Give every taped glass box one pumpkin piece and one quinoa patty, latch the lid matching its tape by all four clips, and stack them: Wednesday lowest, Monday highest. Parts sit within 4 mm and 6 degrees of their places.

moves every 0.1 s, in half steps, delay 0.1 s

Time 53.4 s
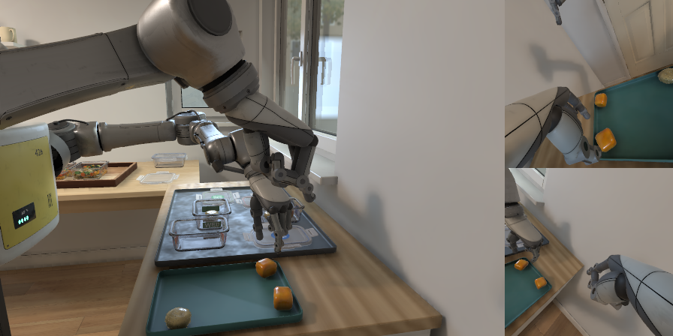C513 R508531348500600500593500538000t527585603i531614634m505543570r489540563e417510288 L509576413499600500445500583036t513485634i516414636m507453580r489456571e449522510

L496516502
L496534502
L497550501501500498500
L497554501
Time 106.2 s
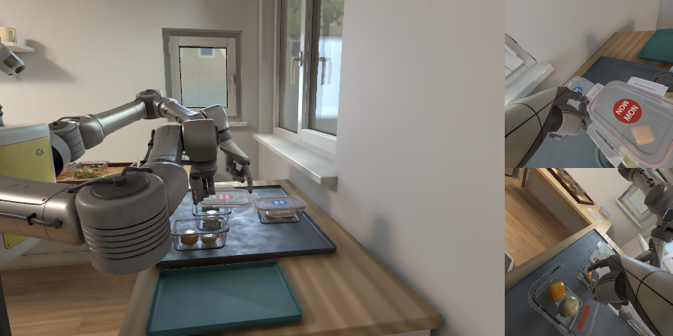C513 R465571446513599501472503596000t527585602i533623629m505544570r489540563e458534337 L481568497479598496405480523000t527414602i530383632m506457571r489460564e401503565

R460496400499478502500i491502499 L445498395499512502500i505510502e531488479
R462498406499480502500i492500500 L446498401499514502500
R470496427499484502500i492499500 L457498422i504507502
R480496452499490502500 L468498445497508501500i504507502
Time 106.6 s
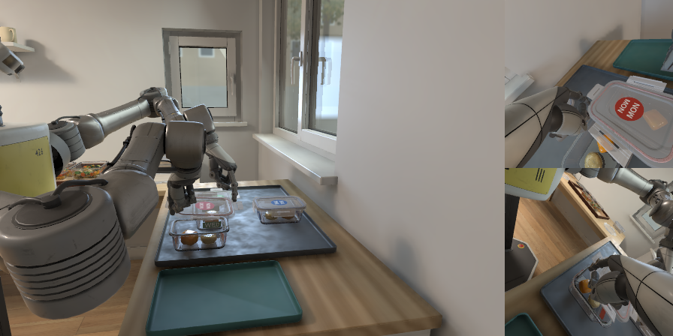C513 R457570427512599503456503590000t527585602i531623630m505544570r489540563e451534320 L471568478478598497406480528000t527414602i531385632m506457571r489460564e407501560

R491498476i493498501 L481498470i503506502
R498498492i494498501 Li504505501
Ri494497501 L494500494499504502500
R500498500 Li503505501
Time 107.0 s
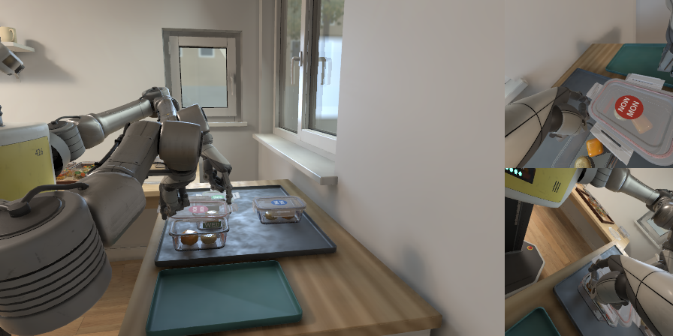C513 R456570424511599503453503588000t527585602i530620631m505544570r489540563e450534318 L469568474479598497406480529000t527414602i532383632m506457571r489460564e409501559

Li503505502
Ri495500500
L495498497i503505502
hold
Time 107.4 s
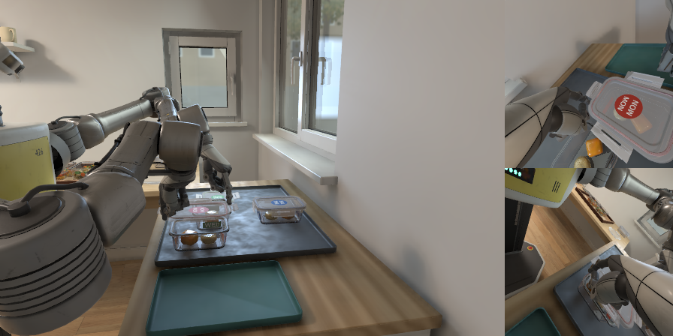C513 R456571424511599503453503588000t527585602i530618631m505544570r489540563e449534318 L469568474478598497406480529000t527414602i532382632m506457571r489460564e409501559

R502500501i496500500 L495500497i503505501
R502510501 L495512497
R502524501 L497524498
R501538503i496501500 L498536496i502505501
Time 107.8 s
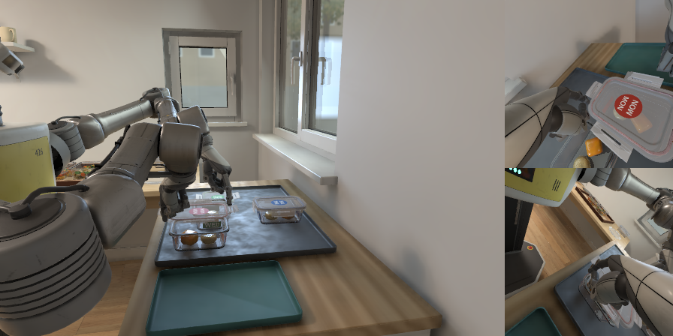C513 R456573424511599503453503588000t527585602i530618631m505544570r489540563e449536318 L469571474478598497407480529000t527414602i532382631m506457571r489460564e409503559

R501542503i497501500 L496540495
R499532502 L495534497
R500520500 L495522497
R500512500 L495512497i502506502
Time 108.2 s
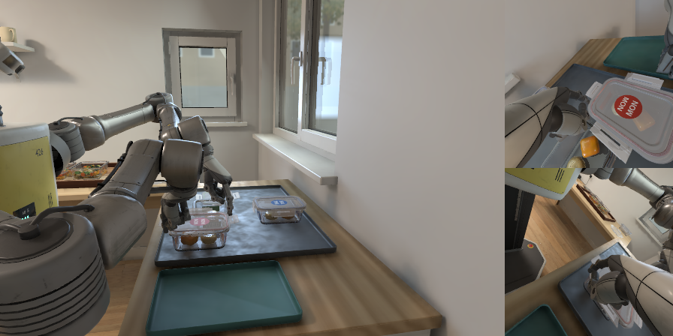C513 R456580425511599503454503589000t527585602i531619631m505544570r489540563e449540318 L469578474478598497407480530000t527414602i531382631m506457571r489460564e411507560

R500508500 L496508495
R499504497 L497506493
R501502494 L495506492
R502502492i497500500 L496504491i503505502
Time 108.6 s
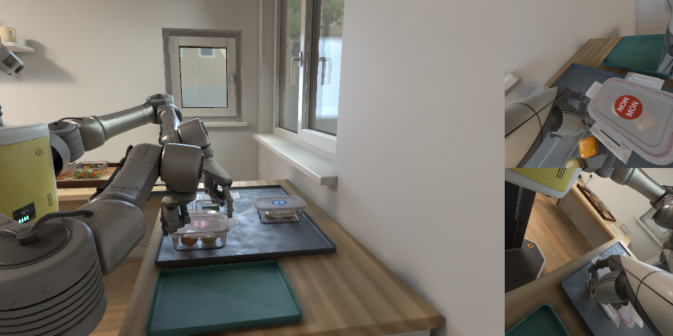C513 R456582424511599503454503589000t527585602i531620631m505544570r489540563e449541317 L469579474479598496406481529000t527414602i531382631m506457571r489460564e411508560

R502502489i497499500 L497502486
R502500485 L498502480
R504500479i497496501 L498504473i504503501
R505500473 L498504468
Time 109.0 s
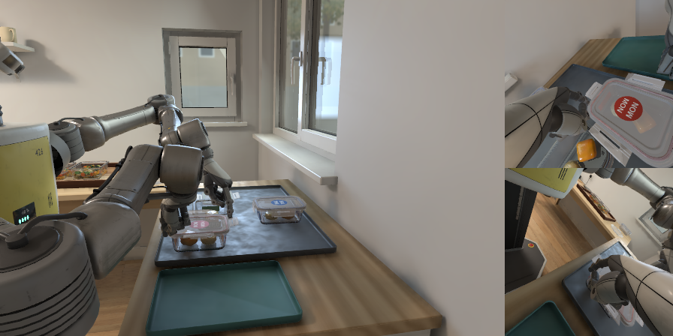C513 R456582422511599503454502589000t527585602i531621630m505544570r489540563e447541314 L470579471479598496406481529000t527414602i530383632m506457571r489460564e414508558

R506500471i497496502 L500502469i505503501
R504500474 L499502471i505502501
R504500479i497495502 L499502476e520496482
R502500485i497494502 L497502482
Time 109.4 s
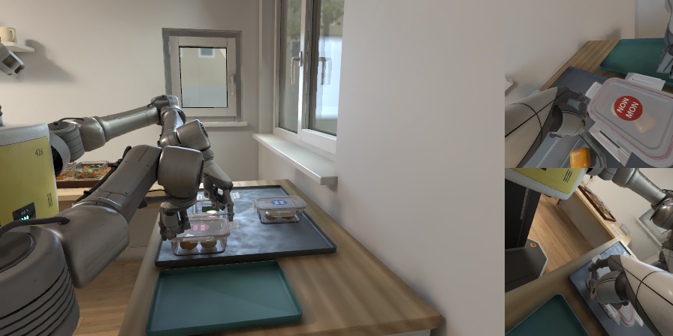C513 R457582417511599503454502589000t527585602i531622630m505544570r489540563e445541311 L471579467479598496406481529000t527414602i531382632m506457571r489460564e417509556

Ri497493502 L497502489i505502501
Ri497494502 L498502496i505502500
R498500499i497495502 L499502502i505503501
R493502496i497495502 L504502505i504503500
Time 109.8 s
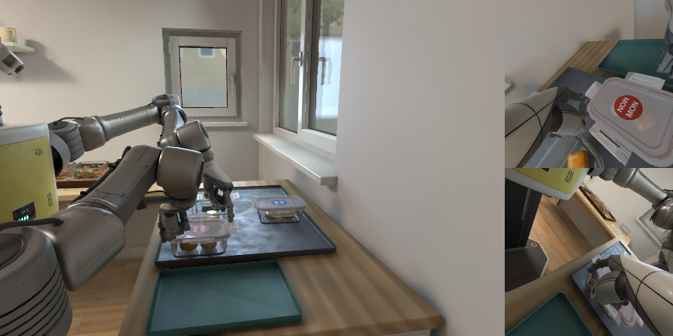C513 R457582416511599503454502589000t527585602i531618631m505544570r489540563e444540310 L471579466479598496406481530000t527414602i532381631m506457571r489460564e418508554

R487504490 L509502505i503502500
R487502490 L509502505
R490500494i501502500 L507502504i499500500
R493500496i503504499 Li497499500
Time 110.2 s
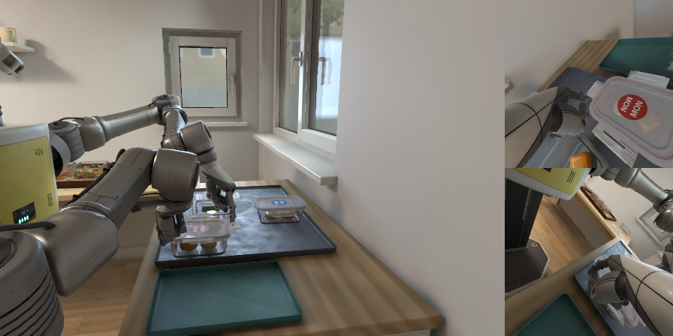C513 R455583414512599503455503589000t527585602i528615632m505544570r489540563e442540308 L473580467478597497407480531000t527414602i535383631m506457571r489460564e418508554

L502498501i496498500
L500498500
hold
hold
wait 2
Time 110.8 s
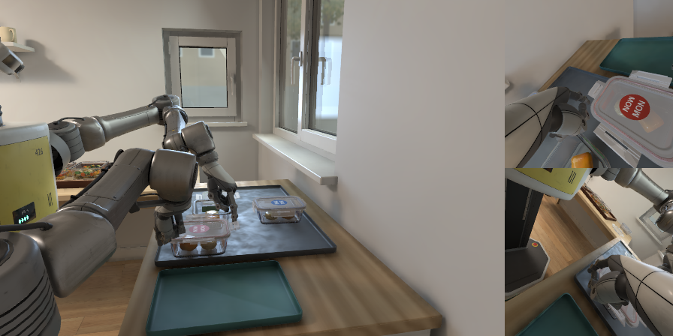C513 R455583414511599503455503589000t527585602i531618631m505544570r489540563e442541308 L473580467478597497407480531000t527414602i531381631m506457571r489460564e418509554

L499500502
hold
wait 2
R497482501 L498484499500502500500
R496466502499498497500 L500468500500504500500
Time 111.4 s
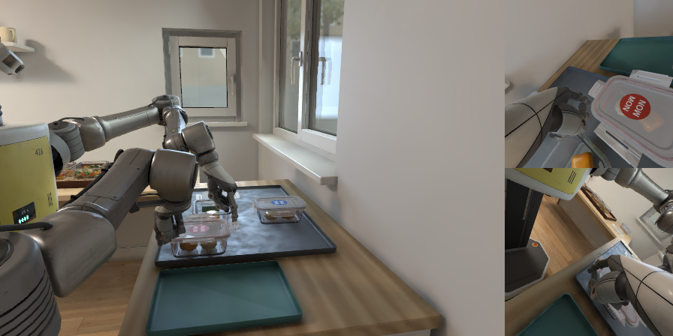C513 R455583414511599503455503589000t527585602i531618631m505544570r489540563e442540308 L473580467478597497407480531000t527414602i531381631m506457571r489460564e418508555

R494460513498496496500 L505462496497514501500
R493464524496494495500e523472528 L511466493497524501500
R493472534493492493500 L518478490497532501500
R492482535494492491500 L519490488496536502500
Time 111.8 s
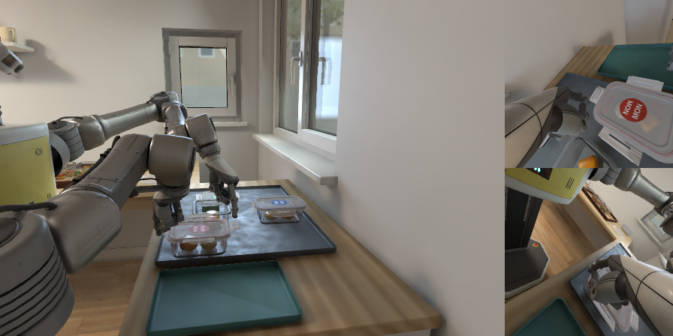C513 R454575417515599501452506587000t527585602i531618631m505544570r489540563e447534313 L475573466477597498412480543000t527414602i531381631m506457570r489460564e418504553

R491488537494492491500 L519498488496536502500
R492490535494492491500 L520498487494536501500
R489498533495492492500 L519504488494534501500
R490508527495492492500 L517514492497528501500
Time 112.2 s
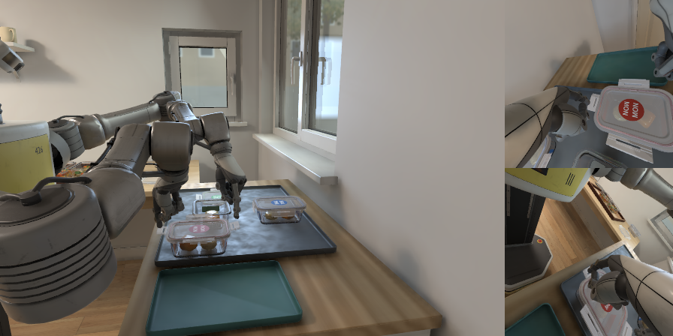C513 R453573425521598497447514584000t527585602i531618631m505544570r489540563e452532323 L480573464475597502427480566000t527414602i531381631m506457570r489460564e422506550

R490524517 L513528494500518500500
R491536506499498497500 L507538497500508500500
R497538501 L497538498
R507532500501500498500 L489532498500500500500i500499499
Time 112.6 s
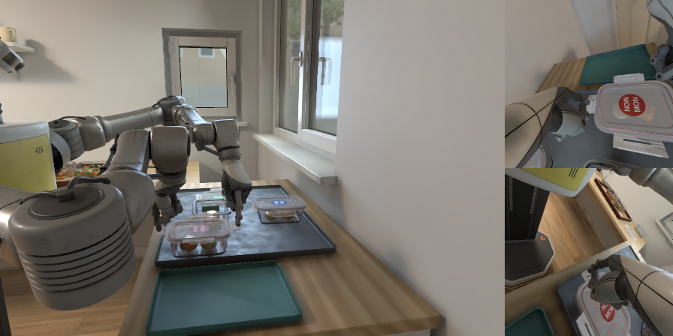C513 R452579428524597496445517582000t527585602i531618631m505544570r489540563e454536326 L483580463475597504435480574000t527414602i531381631m506457570r489460564e425511549

R517518503502500492500i500501499 L480520497499500506500
R524506503502500485500 L472508497498500515500i500500499
R528498503503500476500 L465500495497500524500i502502501
R530492504503502472500i496498501 L465498492497502528500i503503501e511500486
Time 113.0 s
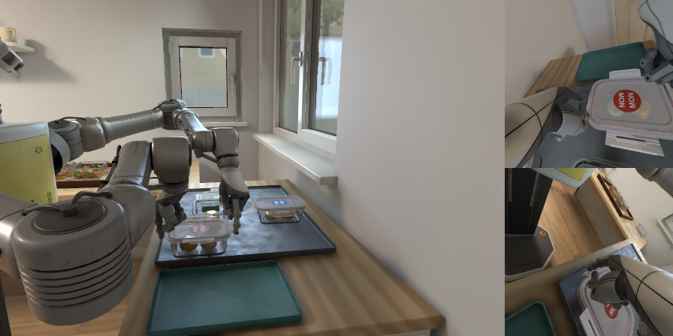C513 R456582429530595497445519582000t527585602i537623629m505544570r489540563e453538325 L479583463469595502436477573000t527414602i526375628m506457570r489460564e425513549

R524492503502504478500i492497502 L474496493496504521500i507505502
R513496501i487488507 L484498495499504509500i510508504
R498500499499506506500i485484509 L501502498502506492500i511518509
R482504496497506520500i483481510 L515504502504508479500i512521510
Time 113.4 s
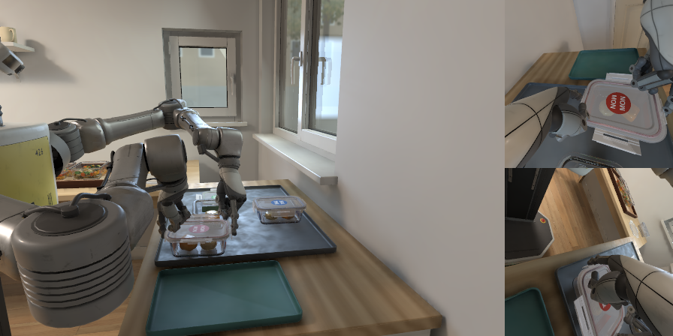C513 R458581430539592499446523581000t527585602i541631624m505544570r489540563e453538325 L476582462459591500437472573000t527414602i524366623m506457570r489460564e426512548

R471508494496506521500 L528504503504506474500i510520509
R465506492496506518500i490487505 L535504505504506479500i507515505
R469504493497504512500i494488504 L528502503503504488500i503512503
R480500495i501498501 L515500502i498501500
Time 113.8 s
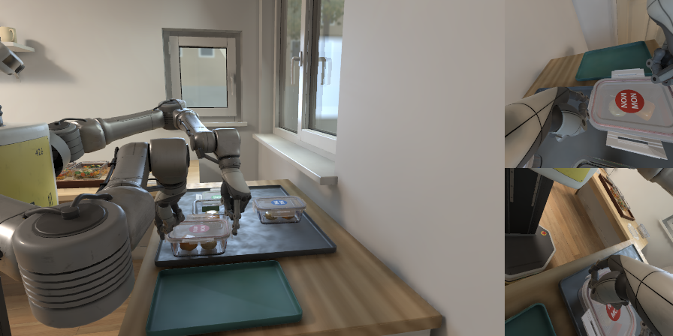C513 R452583428526597496445518581000t527585602i526615632m505544570r489540563e453539325 L482584463473596503435480573000t527414602i535386633m506457570r489460564e426513548

R500498500i505505498 L494498499i496494498
R520498503i506507497 L477498495i496492498
R524498503i504505498 L473498495
R518498502 L479498496e495496504
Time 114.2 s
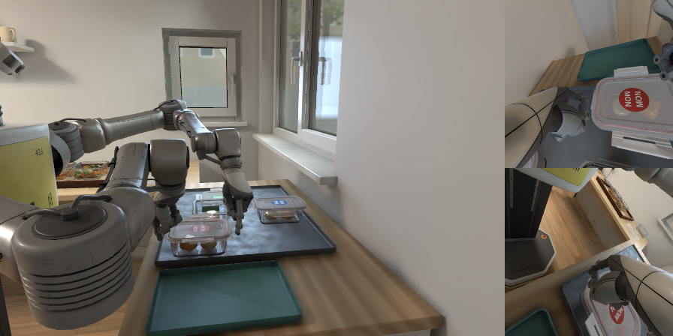C513 R453583428523597496445517582000t527585602i530617631m505544570r489540563e454539326 L482584463475597504435481574000t527414602i532383632m506457570r489460564e425513549

R509498501 L487498499i500499500e497494501
Re501494498
hold
Ri498499501 Li501500500
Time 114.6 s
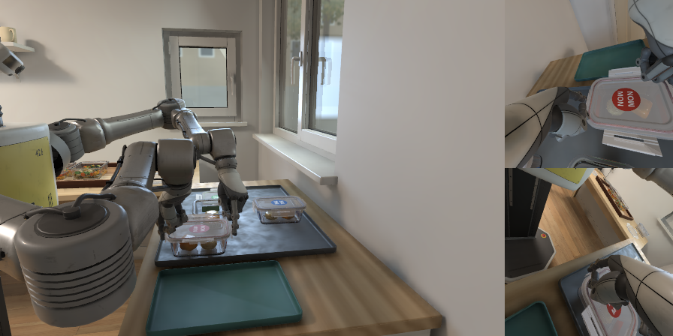C513 R455583429523597496445517582000t527585602i532619631m505544570r489540563e454538326 L480584463475597504435481574000t527414602i530380631m506457570r489460564e424512550

hold
R496500500 L501498498
R491498499i498499500 L506498499
R485496498 L512496500i501501500
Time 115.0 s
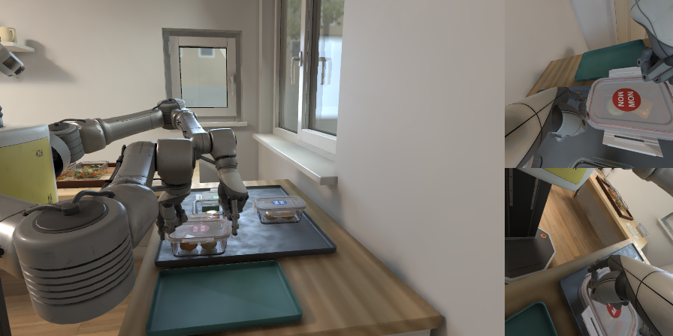C513 R454583429524597496445517582000t527585602i531619631m505544570r489540563e454538326 L480584463475597504435481574000t527414602i531380631m506457570r489460564e425512549

R483494497 L515494502
R485488498 L509486501i500501500
R492480498i501500500 L503478499
R497472498 L499470502
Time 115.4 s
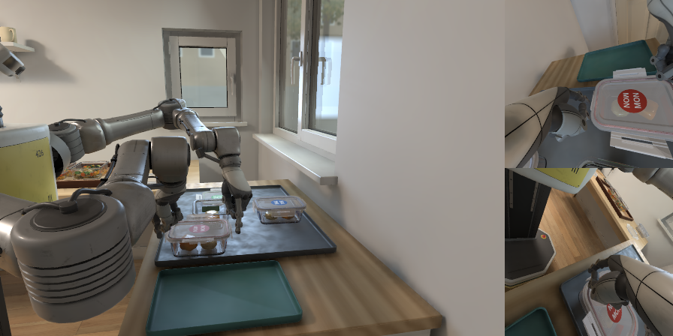C513 R452580428524597496445517582000t527585602i531618631m505544570r489540563e454536325 L483581463475597504435481574000t527414602i531382631m506457570r489460564e425511548

R503466495500502500500 L492468505499502497500
R519466484500510504500 L479466515499510494500
R537472471501518510500 L463468526498518492500
R553484455502526513500 L444480538498526487500e450488542
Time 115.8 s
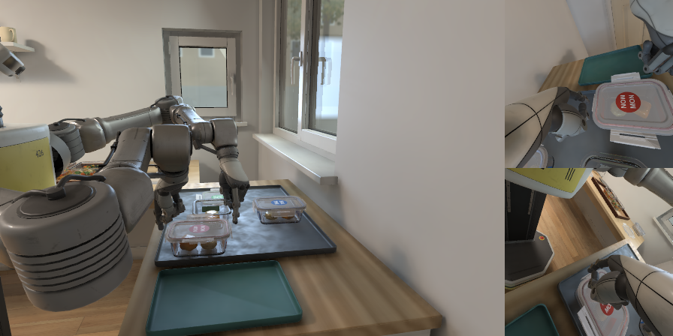C513 R456574425520598495450515585000t527585602i531618631m505544570r489540563e452532322 L479575466479598504440484578000t527414602i531382631m506457570r489460564e420508553

R566494447502530515500 L434492546498530485500
R571500442504532517500 L429498550497532486500
R568504443504532517500 L431504551497532486500
R555514452503526511500 L442514544497526489500
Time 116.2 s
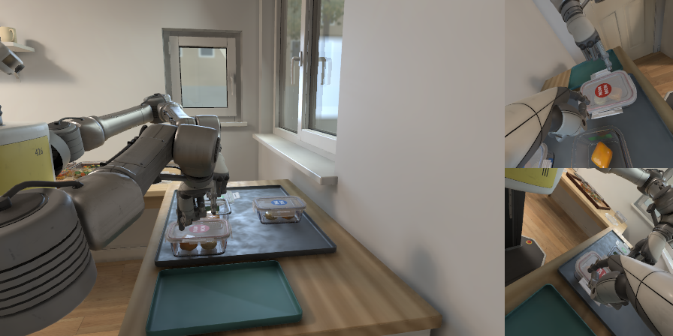C513 R470574413506600494470507595000t527585602i531618631m505544570r489540563e446533312 L465574477492600506458492590000t527414602i531382631m506457570r489460564e405508564

R539524463502518508500 L457524535497518493500
R524534477502510504500 L476534520497510498500
R509538489 L490538508
R500534500 L497536498
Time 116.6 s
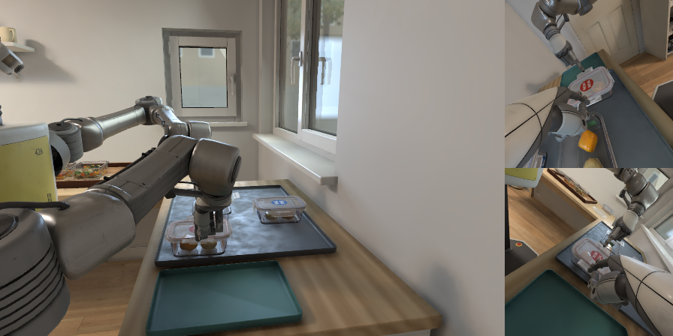C513 R476581408501600496478504598000t527585602i532619631m505544570r489540563e443537309 L460580482496600504466495594000t527414602i531381631m506457570r489460564e398511568

R495528509 L499530490500502500500
R494518517504500500500 L502518482496502500500
R494510525511500502500 L502512473489500498500
R494508529520500503500i500504499 L504508467482498496500i500495498e508514498
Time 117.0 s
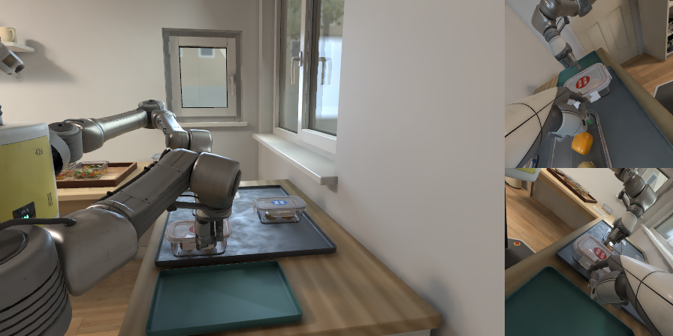C513 R475585411501600499478501598000t527585602i531612633m505544570r489540563e444541310 L460585479497600500466499594000t527414602i530389633m506457570r489460564e400514568

R494508532527500502500i499506498 L502508466474500496500i500494498
R495508527522502502500i499515496 L502506471479500496500i502484495
R496504521513502501500i499519495 L502504478488500497500i504476493
R499502506497502501500i500528492 L500500493504500500500i505470492
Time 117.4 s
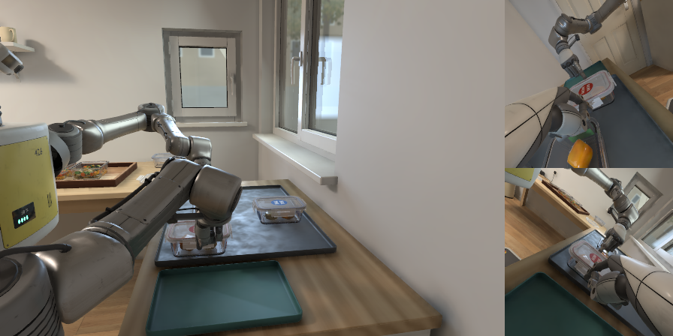C513 R474586415499599514477486596000t527584603i531595637m505543570r489540563e442547309 L461586475499599485466514593000t527415603i527404636m505457570r489460564e398517569

R502498489483502497500 L499496506520500503500i505468491
R502496473473502495500i499533489 L496492521527500505500i505468489
R503492464473502495500i498527490e508456502 L492492532527500505500i504471488
R501492468482502496500i498520492 L493492531520500503500i503477490
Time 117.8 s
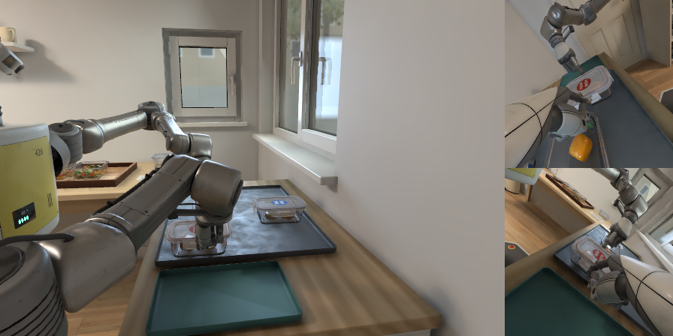C513 R476586409501600499477501597000t527585602i530621630m505543570r489540563e443541309 L460586480496600500466499594000t527415602i532380630m506457570r489460564e399514568

R500492477490502496500i499514493 L494492522512500500500i502485493
R499496486i500506497 L495494511i501493496
R499498494i500504498 L499496502i500495497
R498500508i501496502 L502498489i500498498
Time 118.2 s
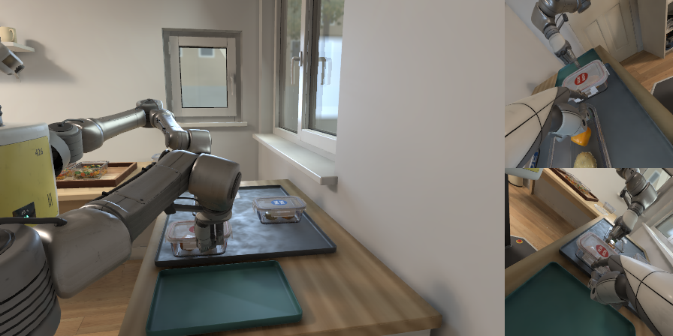C513 R476585406502600495478505597000t527585602i529633624m505543570r489540563e442538308 L460585484496600505466494594000t527415602i533367624m506457570r489460564e398512569

R496498518i502497502 L501498479i499505503
R495498523i502496502 L501500475i499501500
R495500520i502496502 L500500477i500498499
Ri501497501 L501500484i500499499
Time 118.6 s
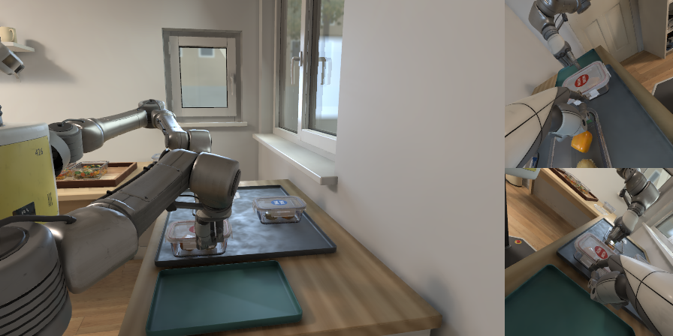C513 R476585410502600495478505597000t527585602i531621631m505543570r489540563e444539310 L460585480496600505466494594000t527415602i531379630m506457570r489460564e400513568

R497500505i500499500 Li501496498
Ri500501499
Li501494498
Ri500503498 L498498496
R498498496 L497498501i502493497
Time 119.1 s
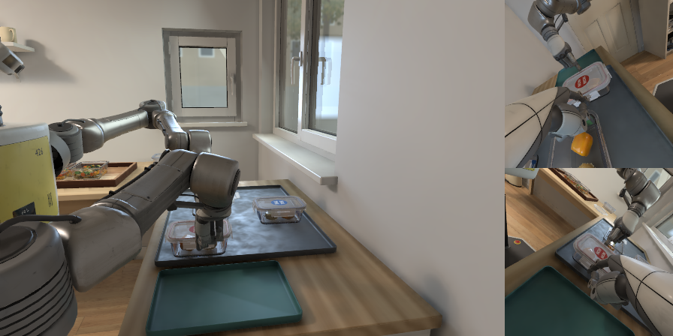C513 R475585411502600495478505597000t527585602i531615632m505543570r489540563e445539311 L460585479496600504466495594000t527415602i531383632m506457570r489460564e401513567

R499498490i500503499 L497498505i502493497
R499496486 L496496510i502493497
R501494484i500502500 L495492511i501495498
R500488488i500501500 L496486510
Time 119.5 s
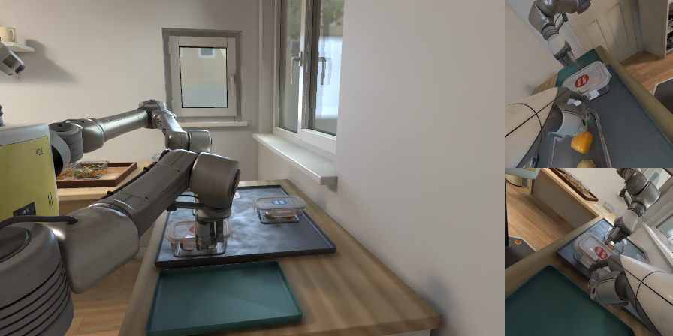C513 R476585409502600495478505597000t527585602i531618631m505543570r489540563e443539309 L460585481496600505466494594000t527415602i532377629m506457570r489460564e399513568

R500482493 L497482505i499503502
R499474497i500499500 L499474502i499505502
R497466501 L499466502i499505502
R495456511 L499458509500498500500e492478498
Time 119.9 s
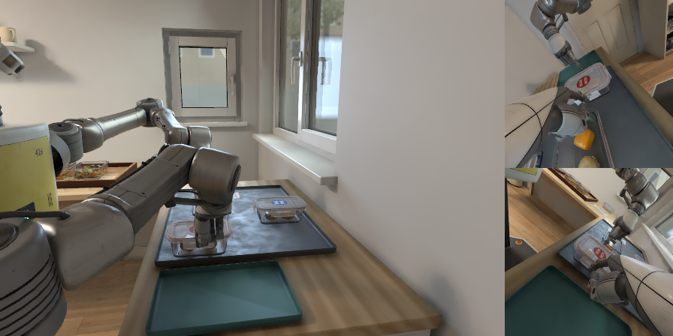C513 R476581408502600495478505597000t527585602i531619631m505543570r489540563e443536309 L460581482496600505466494594000t527415602i532380630m506457570r489460564e398510568

R491452525500502500500 L500456523499496502500
R485462559500504500500 L505468553499494502500
R479478588503506499500 L512486580499492502500
R475492605504508498500e541500567 L514496596500490504500
